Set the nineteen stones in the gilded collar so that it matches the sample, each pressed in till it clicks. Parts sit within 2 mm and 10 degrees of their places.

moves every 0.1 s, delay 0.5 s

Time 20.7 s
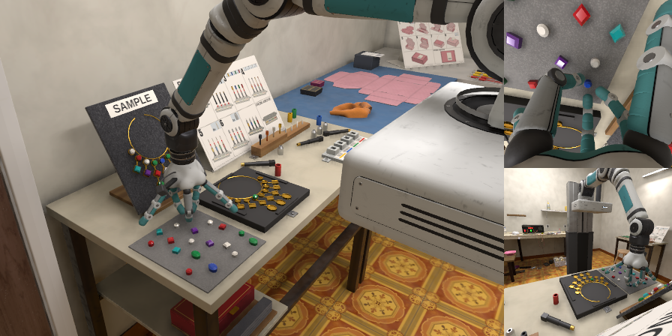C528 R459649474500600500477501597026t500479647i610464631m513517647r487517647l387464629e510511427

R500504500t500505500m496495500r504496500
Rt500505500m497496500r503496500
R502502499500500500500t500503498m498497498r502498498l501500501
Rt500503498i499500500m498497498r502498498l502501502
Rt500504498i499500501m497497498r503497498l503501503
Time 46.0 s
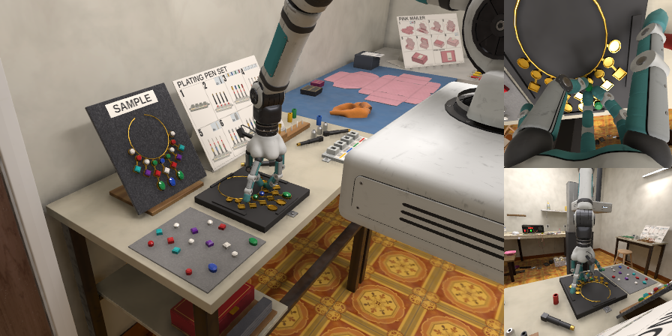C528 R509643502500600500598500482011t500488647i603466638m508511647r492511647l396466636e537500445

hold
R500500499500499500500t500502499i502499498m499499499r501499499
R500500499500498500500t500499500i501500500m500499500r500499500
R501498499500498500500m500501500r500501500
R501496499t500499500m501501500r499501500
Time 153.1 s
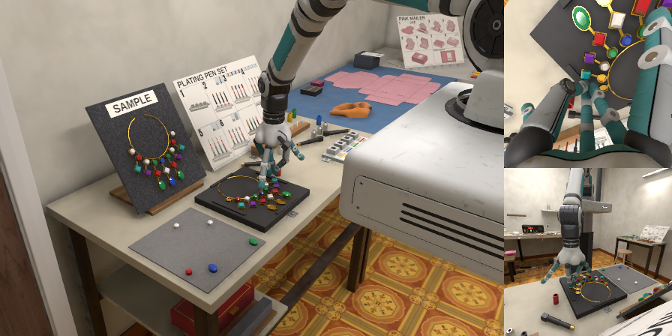C528 R514641517500600500420500560000t500493646i605466636m506504650r494504650l396466637e542507449

R492499484t500487501i507498494m504509497r496510497l490497491
R487498474t500487501i509497493m506512496r495511498l489497491
R482498464t500491500m506512497r495511499
R478499457r496507499l496499496
R476499452l498500498
R476499451l499500499
R476499451
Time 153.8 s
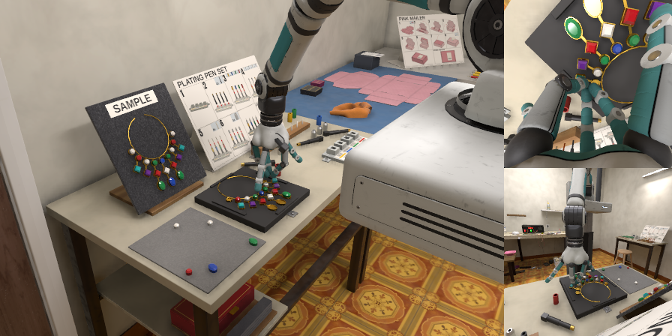C528 R511641512500600500420500560008t500485647i608465633m507507648r492508648l394465635e540505448

R476499452
R475499452
R475499452
R476499451
R477499451
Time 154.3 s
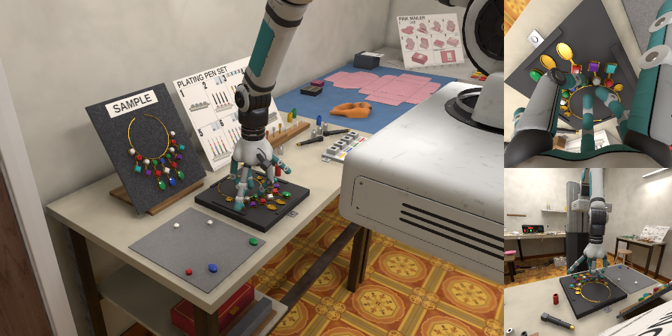C528 R499641488500600500420500560026t500479646i612464630m512517646r488517646l387464629e530494440

R476499452
R476499452
R476501452
R476502452
R478506456
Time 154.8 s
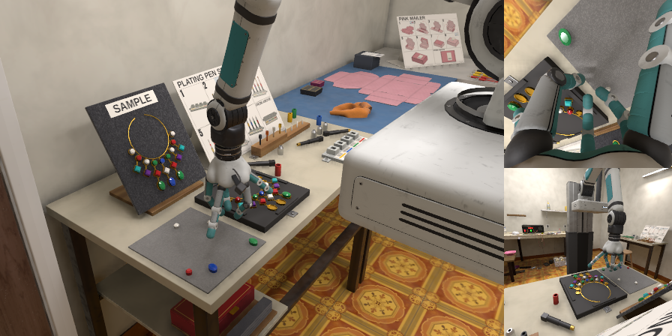C528 R485641461500600500420500560026t500479646i612464630m512517647r487517647l387464629e518488429

R481511462
R486514472
R493514484
R498510493
hold
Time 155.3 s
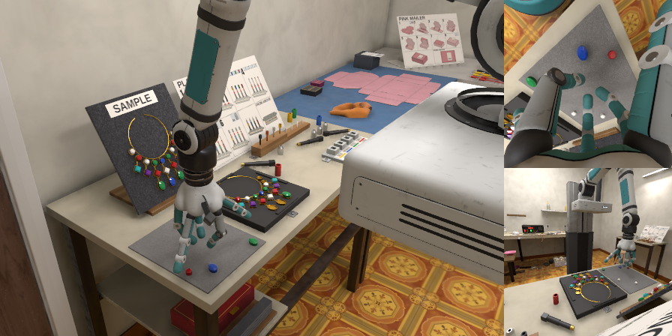C528 R471642435500600500420500560026t500479646i612464630m512517647r487517647l387464629e506485414

R501500500
hold
hold
R501499500
hold
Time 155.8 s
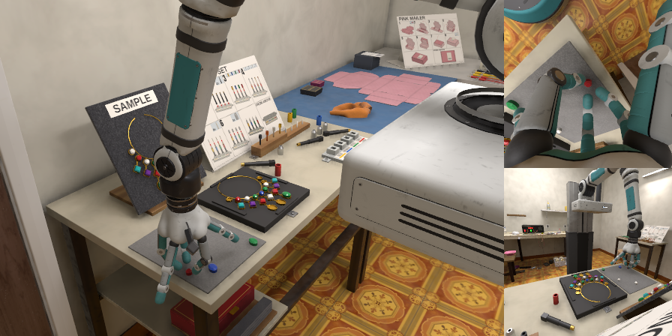C528 R465648424500600500420500560026t500479646i612464630m512517647r487517647l387464629e500491406

R501499501
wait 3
R501504500t500503500m498497500r502497500
R501508500t500506500m497496500r503496500
R501508500t500505500r503496500
R501504500t500504500m497496500r503496500
Rt500504500m497496500r503496500
Rt500501500m499500500r501500500
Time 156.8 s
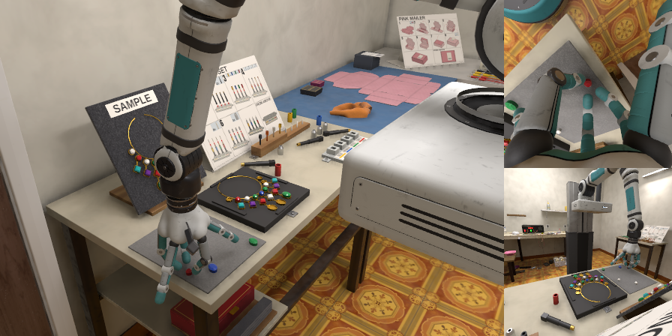C528 R465649424500600500420500560026t500479646i612464630m512517647r487517647l387464629e500491406

Rt500502499i499500500m498498498r503498498l503501503
Ri498501502m498498498r503498498l506502505
Rt500503499i498501502r503497499
R502500499i499500501l505501504
R502495499l504501503
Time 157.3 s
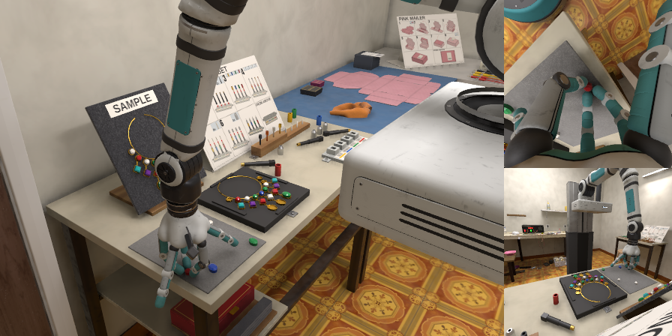C528 R465651424500600500420500560014t500486646i612464630m510512647r490512647l387464629e499494407

R503489501
R506480510r501498499
R511476521500499500500
R517480533
R521487543500499500500
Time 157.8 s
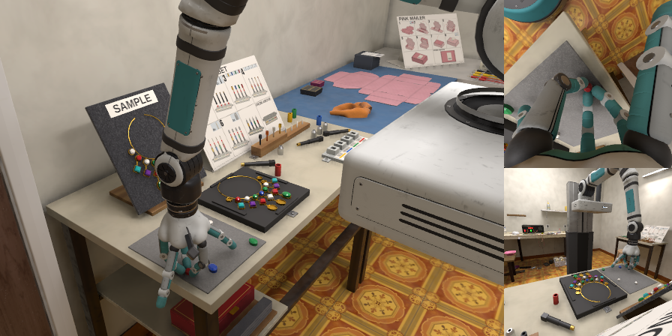C528 R465651424500600500420500560011t500487646i609465633m508511646r491511646l393465634e499494407

R523493547
R524497548500499500500
R524499548
R524499549500499500500
R524499549
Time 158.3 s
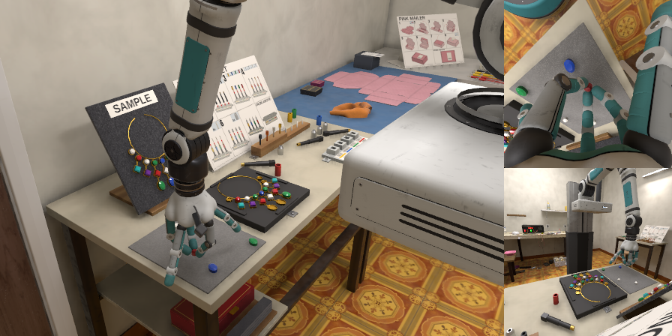C528 R469643433500600500419500559011t500487646i608465633m509511646r491511647l396466636e504486411

R524499548501499500500
R524500547501499500500
R524499548501498500500
R524499548
R524499548
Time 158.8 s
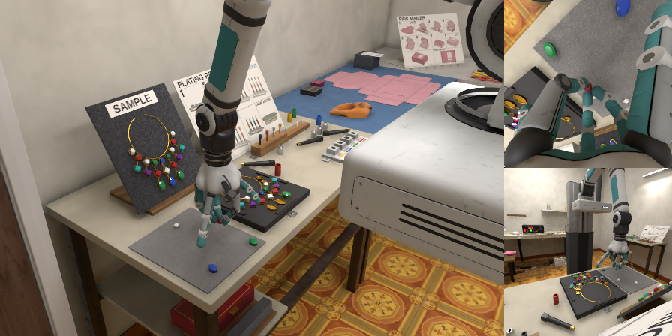C528 R482641459500600499418500558011t500487646i608465633m509511646r491511647l396466636e516488426

R523499548500499500500
R523499547
R521500543501499500500m500498500l501500501
R518501537501499500500
R513503525
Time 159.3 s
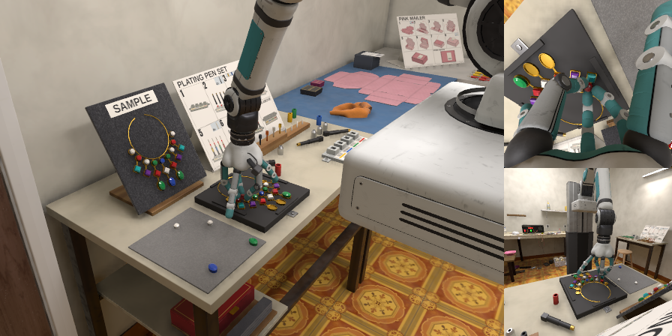C528 R495641486499600500417500555011t500487646i608465633m509511646r491511647l396466636e527494438

R508505514
R504503506501499499500
hold
R499499499501500500500
hold
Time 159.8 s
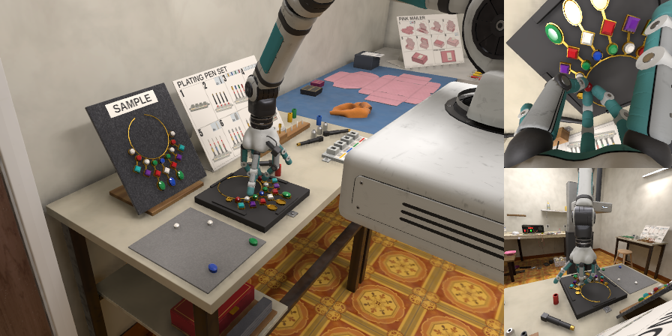C528 R506641510499600499416500554011t500487646i608465633m509511647r491511647l396466636e537505446

hold
R500503500
R500507499
R500507499
R500504499
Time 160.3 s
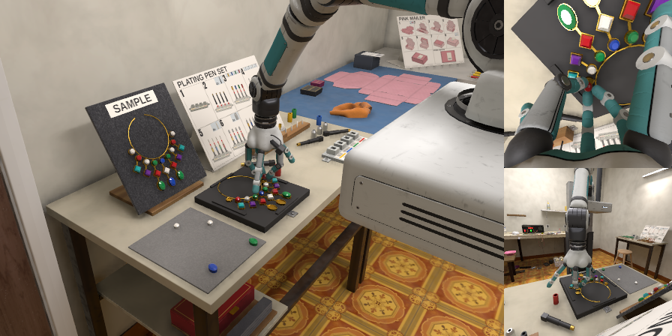C528 R508643514500600500415500553011t500487646i608465633m509511647r492511647l396466637e539509448

R500502499
hold
hold
R500500500500501500500t500502499m498499499
R501499500500503500500t500501500m499500500r500499500
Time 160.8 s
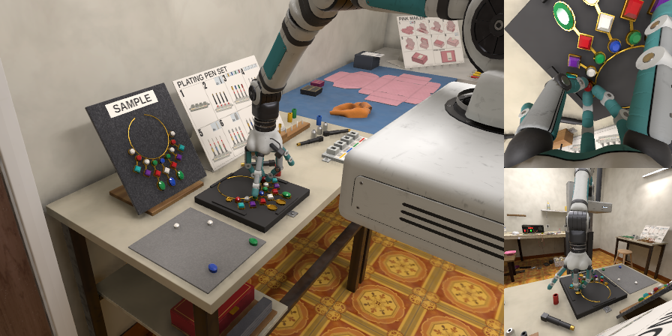C528 R508646514500600500415500553011t500487646i608465633m509511647r492511647l396466637e539512448

R501498499t500499500m500501500r500501500
R500495499m501501500r499501500
R500491499m501501500r499501500
R501489499t500499500m501501500r499501500
R501492499t500497500i501500499m501502500r498503500l497499498
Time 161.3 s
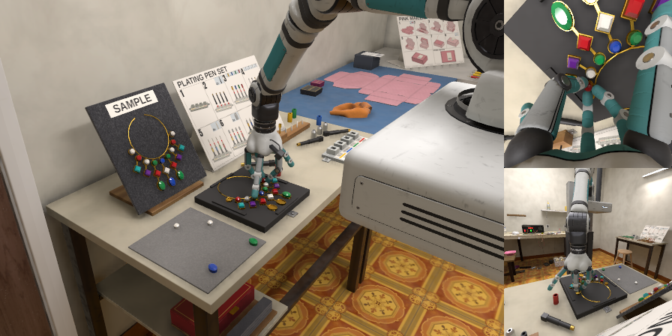C528 R508646514500600500416500554011t500487646i608465633m509510646r492510646l396466637e539513448

R501497499i503499497m501502500l494498495
Ri504499497m500502500r499502500l493498494
hold
Rl496499496
Ri502499498
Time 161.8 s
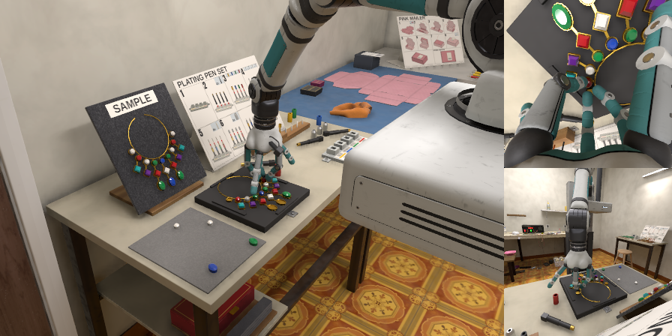C528 R508643514500600500417500555014t500485647i608465633m510511647r491512647l396466637e539509447

R500498499
Ri501500499
hold
Rl499500500
hold
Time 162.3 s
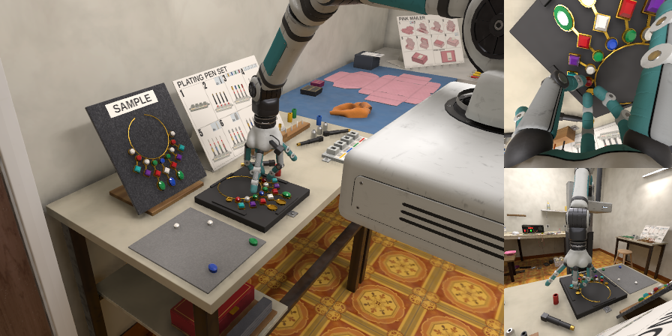C528 R508643514500600500417500555019t500483647i611464631m510514647r489514646l389464631e539509447

hold
R500499499500506500500t500503500m498497500r502498500
R499498500500512500500t500505500m497496500r503496500
R499499500500513500500t500505500m497496500
R499500500500513501500t500505500m496496500r503496500
R500500500500514501500t500505500m496496500r503496500
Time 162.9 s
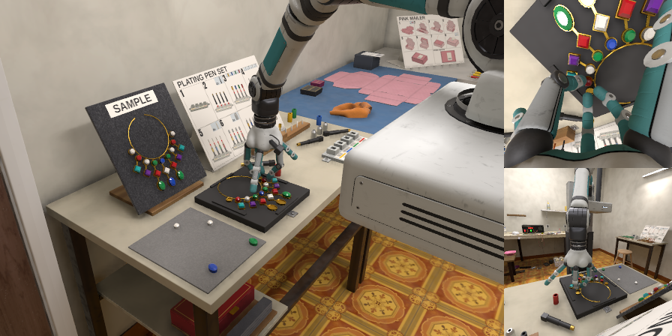C528 R508643514500600500417500555019t500483647i612464630m510514647r489514646l387463629e539509447

R500499501500514500500t500505500m496495500r503496500
R500499500500514500500t500505500m495494502r504495500
R501499499500513500500t500505500r505494502
R501502499500508500500t500503499m496495497r505496499l501500500
R501506499t500504498i496501503m494493496r505496495l503501502
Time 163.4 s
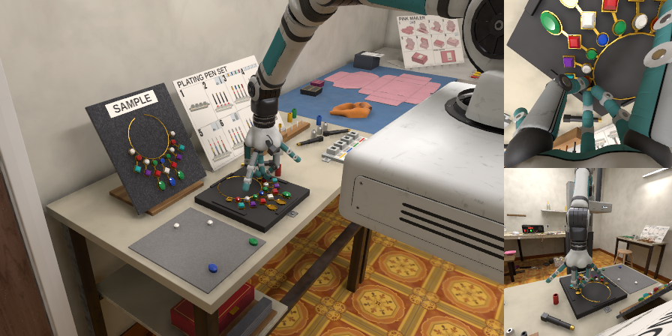C528 R507643514500600500429500570009t500488647i612464629m507510647r492510647l387464629e538509447

R501509499i495501504m494495497r505496496l504501503
R500511499t500504498i495501504m494495497r505496497l504501503
R500511499i497501503
R500509499i497501503l503501503
R501502499i497501503
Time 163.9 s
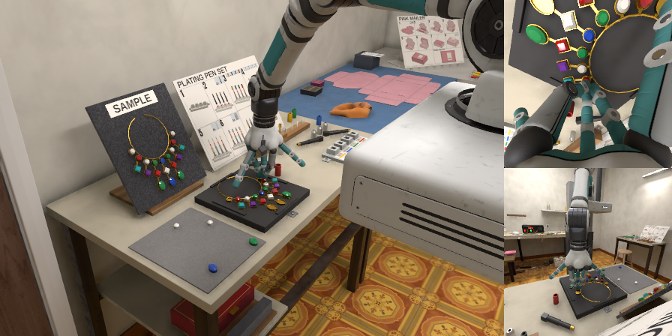C528 R507643515500600500447500585000t500494647i612464629m506506651r493506651l388464630e539510448

R501494499i497501502l503501502
R501490502i499500500l503501503
R500488505
R500492504i500501500
Rt500502499i499501501l499500499
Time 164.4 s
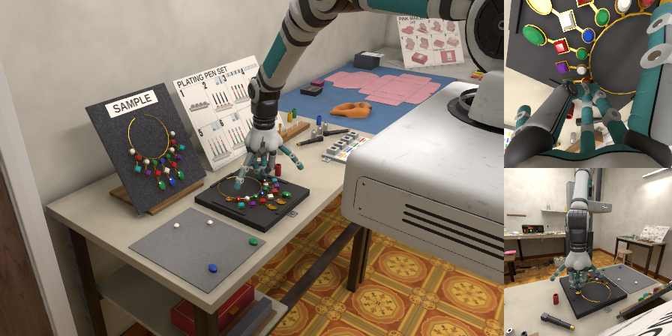C528 R507644515500600500447500585000t500497645i607465634m506506651r493507650l392465633e538512448

Rl497499498
hold
Rm494495497
R497499496500501500500t500498499i502499498m497499498r503500497l497499497
R492499492500503500500t500490500i507498495m500503497r496509500l496498496
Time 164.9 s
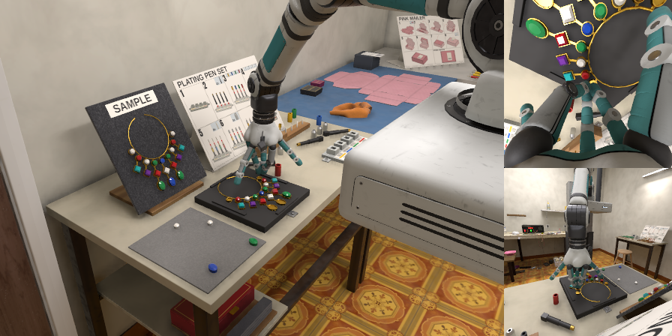C528 R507641517500600500447500585000t500495646i605466636m506506651r493506650l395466636e539510448

R485499485500504500500t500485500i508497493m506511497r495510498l495498495
R478499478500505500500t500487501i507498494m507512498r495511500
R471498471500505500500i503499497m509514501r497506498
R466499466500505500500t500497500i502499498m504506499
R464499464500505500500
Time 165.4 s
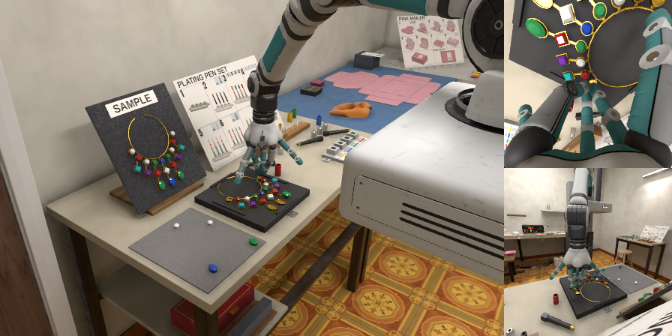C528 R507641516500600500447500585000t500494647i604467637m506505651r493506649l393465634e539510447

R463499464500505500500i504499496
R463499464500505500500
R464498464500505500500
R464498464500505501500
R463500464500505501500
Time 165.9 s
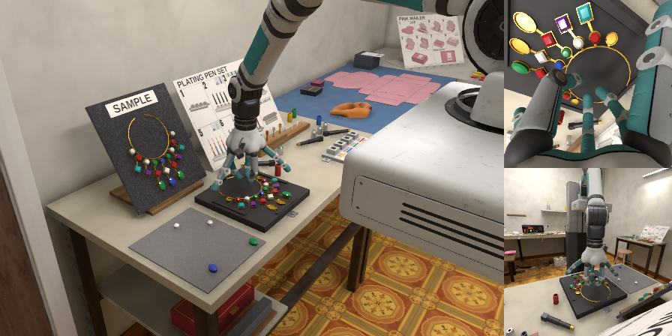C528 R493641504500600500455500589026t500479647i610464632m513517648r488516647l388463629e530505442

R463502464499506500500
R465504466499506500500
R470509470500505501500
R476513476500505501500
R485514485500504501500
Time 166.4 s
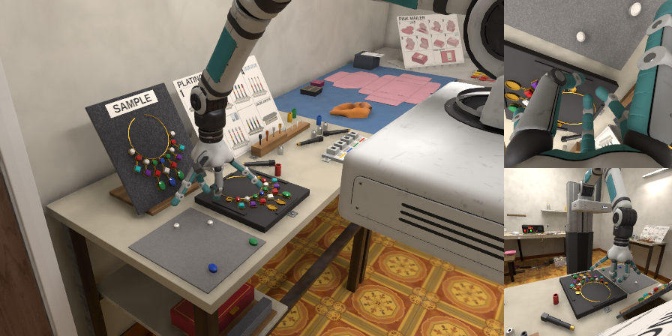C528 R473641484500600500464500593026t500479647i611464631m513517647r488517647l388463629e518502433

R493512492500503501500
R498506497
hold
R501499500500500500500
hold
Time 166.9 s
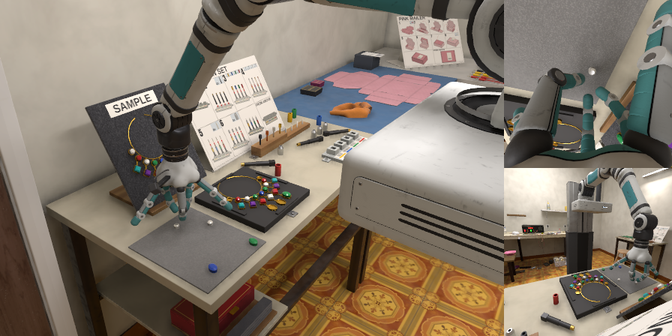C528 R454645467500600500474500597026t500479647i611464631m513517647r488517647l388463629e507507423

hold
hold
hold
R502499500
R502499501
hold
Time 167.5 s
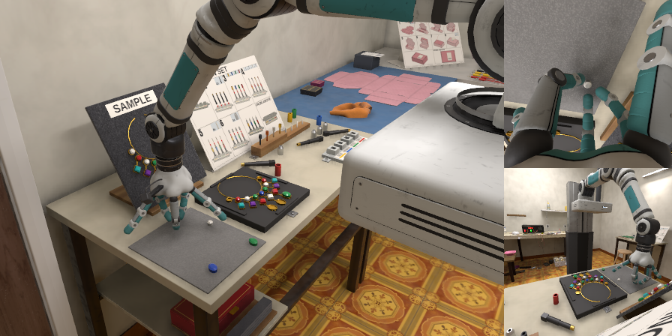C528 R452648465500600500477500597026t500479647i611464631m513517647r488517647l388463629e506510422

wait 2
R502504500t500504500i502499498m498497500r502497500
R502509500t500505500m497496500r503496500
R501508500t500505500m497496500r503496500
R500503500t500505500m497496500r503496500
R501502500t500505500m497496500r503496500
R502502500t500503499m498498499r501498499l500500501
Rt500504498i499500500m498497498r502497498l503501503
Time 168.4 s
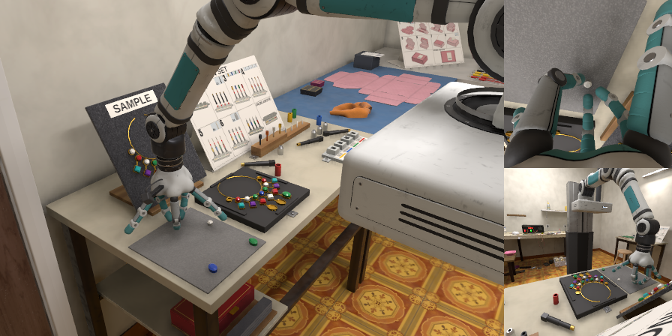C528 R452649465500600500477500597025t500479647i611464631m512517647r488517647l388463629e506511422

Rt500504498i498500502m498497498l504502504
Rm499498499l506502505
R502500500i499500500l505502504
R502495500l505501504
R503489501500501500500i498501501
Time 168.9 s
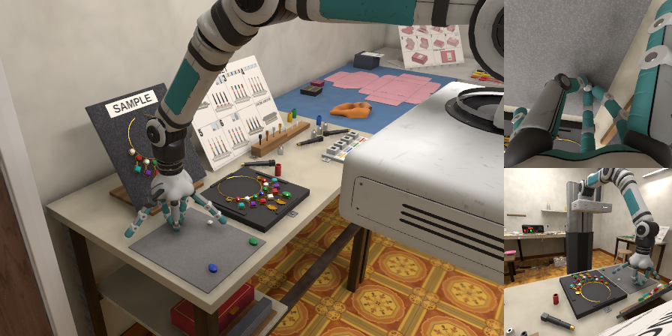C528 R452651466500600500477500597012t500486647i611464631m508512647r492511647l388463629e506513422

R509480507500504500500i497501503l502501502
R518476514500508500500
R530480522500512500500
R539486529500514500500i501500499
R542493532500515500500
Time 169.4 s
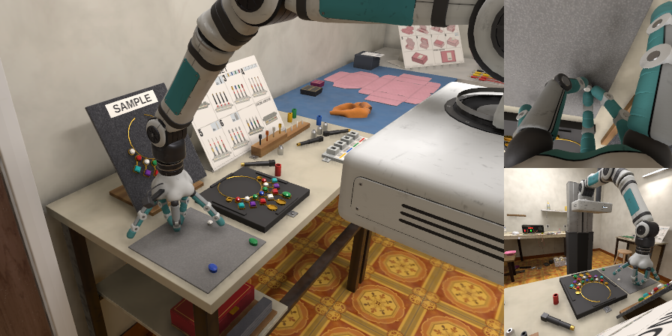C528 R452651465500600500477500597011t500487647i607465634m508511646r492511646l394466635e506512422

R542497532500515500500
R538499529500516500500
R533500525500515500500
R524503517500513500500
R514504510500510500500
